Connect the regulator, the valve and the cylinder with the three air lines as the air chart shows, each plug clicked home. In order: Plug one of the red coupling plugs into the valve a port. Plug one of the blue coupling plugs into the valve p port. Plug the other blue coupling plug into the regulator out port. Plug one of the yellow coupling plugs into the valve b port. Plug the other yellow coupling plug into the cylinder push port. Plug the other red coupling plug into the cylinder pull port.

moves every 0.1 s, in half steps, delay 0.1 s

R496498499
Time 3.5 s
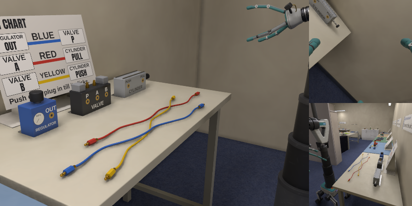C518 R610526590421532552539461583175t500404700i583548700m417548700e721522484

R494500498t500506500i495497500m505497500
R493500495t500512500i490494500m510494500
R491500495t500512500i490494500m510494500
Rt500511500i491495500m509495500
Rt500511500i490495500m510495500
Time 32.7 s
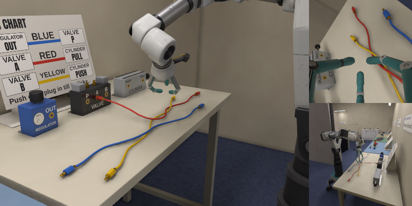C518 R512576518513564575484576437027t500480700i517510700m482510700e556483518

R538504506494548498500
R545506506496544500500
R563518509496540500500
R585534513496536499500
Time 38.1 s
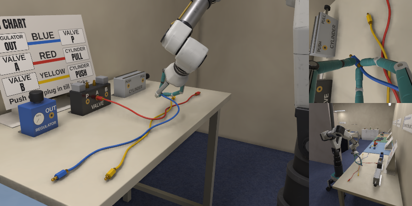C518 R506582523469564571523577441010t500483699i508501697m491502698e565473524

R437490491502450501500
R439492487502450501500
R441492486502450501500e527480513
R440492483502450501500e533496521
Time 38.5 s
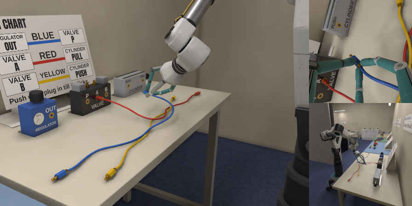C518 R494582521450563560539578451010t500483699i508501697m491502698e568470525

R431492478502456501500e526514523
R420492467502464501500e505518510
R403494450502476501500e464522482
R390498434501484503500e437518459
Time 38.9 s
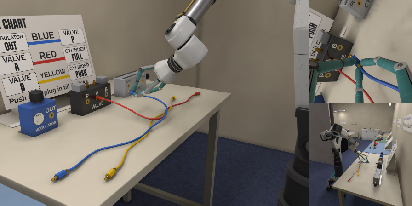C518 R482581517436562546550578463010t500483699i508501697m491502698e571470527

R385508426501490503500e420530446
R387520431500492500500e421538444
R402530449
R421532465
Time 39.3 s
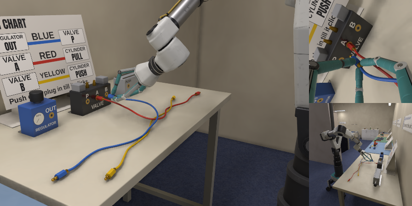C518 R461583505433561541553579468010t500483699i508501697m491502698e556476517

R451522483
R478510491
hold
hold
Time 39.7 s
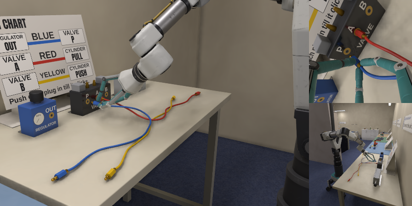C518 R453587502432562540553579468010t500483699i508501698m491502698e552480514

hold
R491500501501508503500
R483500506501514503500
R475500510e480512479
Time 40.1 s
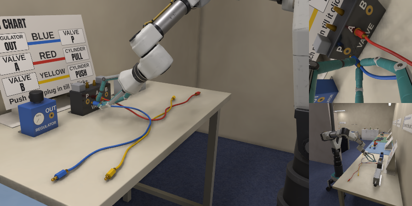C518 R452587502432561541552579468010t500483699i508501698m491502698e552481514

R474498512e485508483
R477494510
R479494509500502500500
R479492509
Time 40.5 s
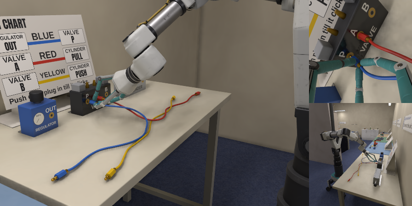C518 R448587505434561545550579466010t500483699i508501698m491502698e550482511

R477490510
Ri483496494m515495494
R487494506
Ri482494494m514492495
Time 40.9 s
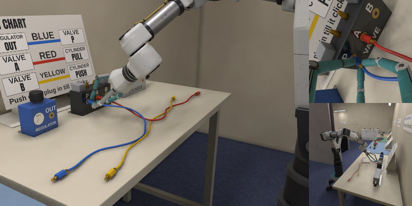C518 R446586506435561545550579465012t500483699i509504698m492506697e549482511

hold
hold
R486494508
R482492513
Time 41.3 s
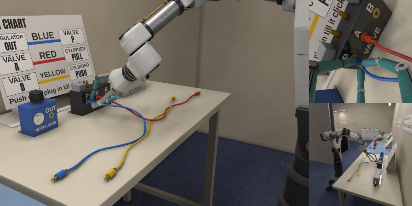C518 R446586506435561545550579465012t500483699i509504698m492506697e549482511

R477490515
R474488518
R471488519
R471488519
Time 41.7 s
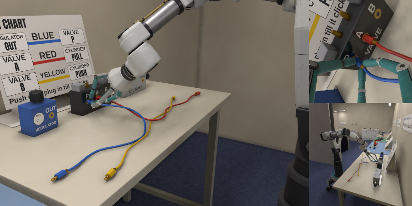C518 R445585506435562544551579465014t500483699i510507698m492508697e549483511

hold
R482490514
R493498508
R504504501
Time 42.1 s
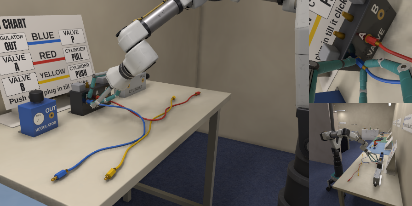C518 R444585507435562544551578464017t500483699i510510699m493511698e549483511

R510506497e500500500
R511506494
R508502495
hold
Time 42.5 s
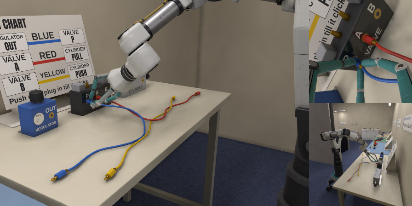C518 R445586506435561545550579465011t500483699i508503698m491504698e549483511

R503496497
hold
hold
Rt500497501i511510502m491509502
Ri513512502m489510502
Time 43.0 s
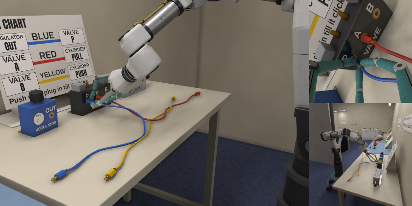C518 R445586506435561545550579465011t500483699i508502698m490503698e549483511

Ri514512502m489510502
Ri504502501m496502501
R509494493i498498500m501498500
R524482483m503497500
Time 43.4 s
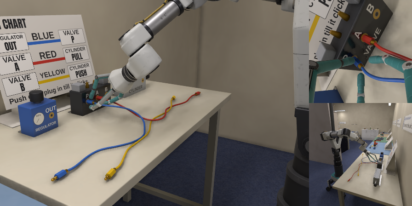C518 R446586506435561545550579465032t500480700i520513700m480512700e549482511

R540462468
R554442450i499499500
R550438442500492496500e517444500
R537452442499480491500e524444505
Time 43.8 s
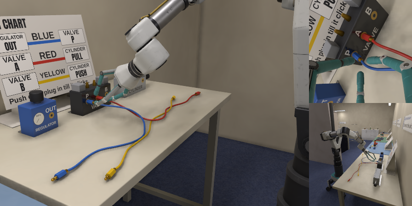C518 R452580501434561545550579465027t500480700i518511700m483510700e551478512

R519470445497466486500e526454510
R510484446496458483500e528464515
R503490441494454483500e524470511
R501494436495454481500
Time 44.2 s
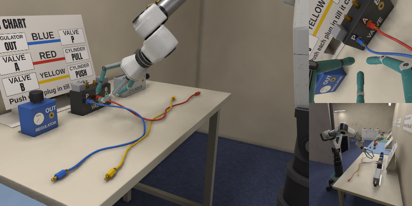C518 R456575491432566531561575474027t500480700i517510700m483510700e555469513

R497494430495454481500
R496496426495454481500
R497496424495452485500e499480487
R497498424495452490500e500488494
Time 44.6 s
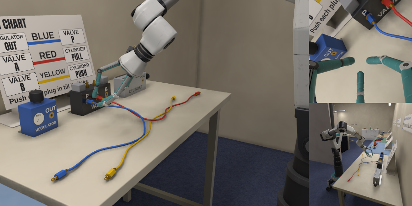C518 R456576478434574512574567490027t500480700i517510700m483510700e557465513

R498498428496452494500e507514516
R498500433496452499500e514528531
R500502438495450502500e511538532
R499502435495450507500e509536527
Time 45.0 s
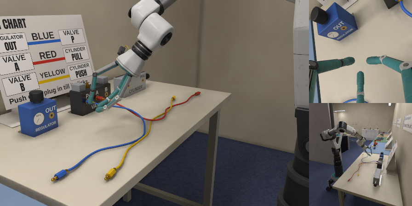C518 R455576466436577492576564510027t500480700i517510700m483510700e558465513

R497500435495450507500
R496500432497450507500
R495502434497450507500
R497502435496450509500
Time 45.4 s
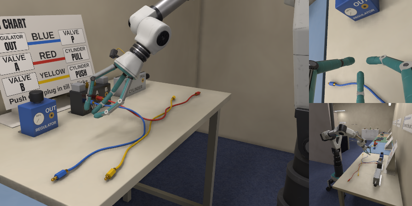C518 R455576454439575473569567529027t500480700i517510700m483510700e559471517

R498504439495450507500
R498504444495448509500
R497508445495448509500
R496510445495448509500
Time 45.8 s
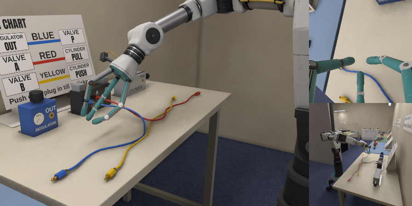C518 R455577443447572455555570546027t500480700i517510700m483510700e561493525

R493520433495454509500
R494536410493458508500
R496548400493466508500
R495554406491470507500
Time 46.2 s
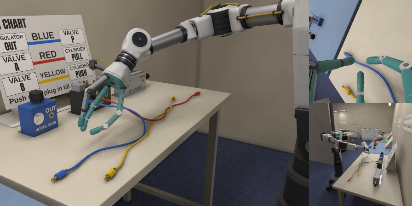C518 R455581430458568439539574556027t500480700i517510700m483510700e560514523

R497544435493480506500
R499528463497488503500
hold
hold
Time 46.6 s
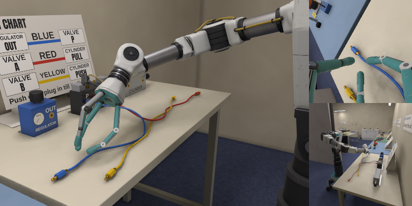C518 R454587420464565433530576557027t500480700i517510700m483510700e556526515

R501500496500500500500
hold
R498500495t500503500i497498500m503499500
R487506478t500506498i492495497m508495497
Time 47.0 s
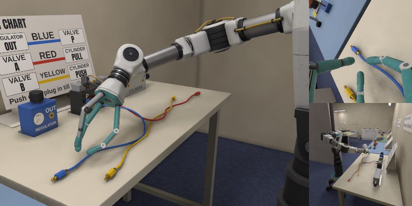C518 R455588419464564433530576557027t500480700i517510700m483510700e556527515

R474516456t500502500i498498500m502499500
R464526437
R462532432t500499501
R468536443i501501500
